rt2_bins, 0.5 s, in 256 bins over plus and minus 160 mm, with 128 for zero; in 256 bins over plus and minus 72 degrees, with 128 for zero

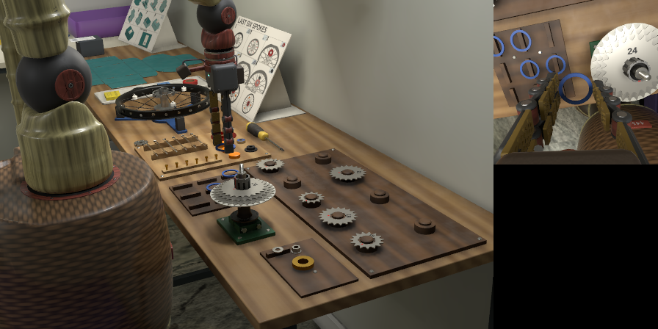R 377 146 977, 0 1 -100, -6 -100 -1, 43. Camera -1 -1190 1487, 28 88 -38, 94 -32 -6

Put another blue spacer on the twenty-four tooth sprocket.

0 131 60 128 128 128 142 182
